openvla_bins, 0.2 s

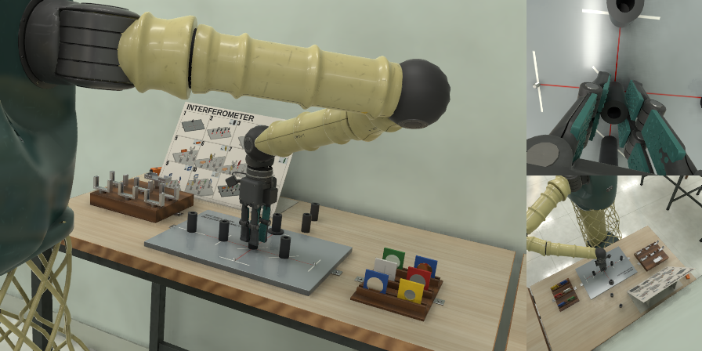R -23 145 1475, -9 96 27, 61 -17 77, 21. Base. Camera 590, 9 -96 -28

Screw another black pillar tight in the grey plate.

128 128 128 133 74 112 82 128 128 128
